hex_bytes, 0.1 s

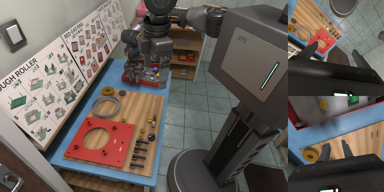R -65 674 872, 0 100 0, 95 0 -32, 36. L 31 293 412, 0 100 0, 33 0 -94, 110. Base. Camera 779, 0 69 73, 100 0 0

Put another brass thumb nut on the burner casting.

74F7EF8008007FF5DCAB4800800800800800800000800800800
